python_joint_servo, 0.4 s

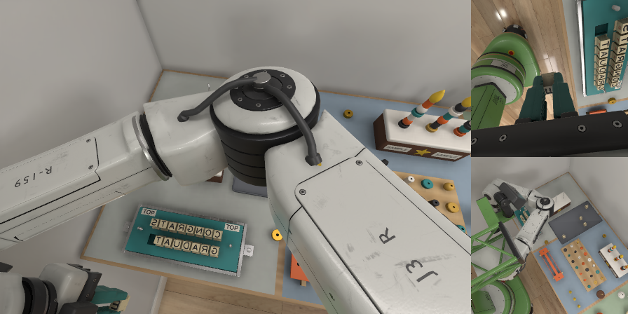R joints -28 76 -95 98 -94 99 41, 409 390 929, -1 -26 -97, 100 -6 0, 15. Torso joints 450. Base. Head 11 64. Camera 503 207 1350, 43 8 -90, 19 -98 0
arm.servo_j([-0.486, 1.333, -1.657, 1.711, -1.649, 1.723, 0.713])
arm.gripper.move(0.015)
torso.move(0.450)
base.move(0.000, 0.000, 0.000)
head.move(0.190, 1.122)

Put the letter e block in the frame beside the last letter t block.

arm.servo_j([-0.382, 1.360, -1.696, 1.574, -1.685, 1.689, 0.399])
arm.gripper.move(0.008)
head.move(0.193, 1.120)
